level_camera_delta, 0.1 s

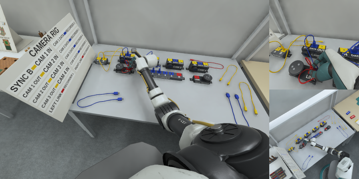R -23 569 643, -63 77 9, 15 1 99, 0, tips 14 35 124, 16 57 126, 7 45 63, -10 43 56, -22 42 51. Base. Head -29 50. Camera 1403, 2 80 60, 100 -3 0

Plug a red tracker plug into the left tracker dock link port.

R503500513500500500499t501509497i502490497m499500499r500500500l500500500 B500500500
